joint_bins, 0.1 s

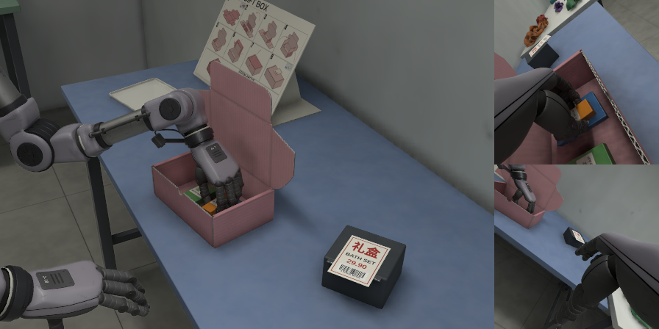R joints -13 59 134 56 -46 3, 449 -300 172, 25 18 -95, 78 55 31, 96, tips 15 -12 123, 26 105 125, 5 106 125, -16 106 122, -40 102 103. L joints 22 -7 92 18 -86 -40, 565 152 32, 0 0 -100, -72 70 -1, 24, tips 15 -26 124, 22 -66 125, 5 -65 125, -12 -63 122, -31 -61 109. Torso joints 419. Base. Camera 685 -872 802, -4 84 -54, 100 5 0

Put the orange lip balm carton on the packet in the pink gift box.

128 128 128 128 128 128 255 128 128 128 128 128 128 128 128 128 128 128 128 128 128 128 128 128 128 128 128 128 36 128 130 129 128 127 128 128 128 128 128 128 128 128 128 128 128 128 128 128
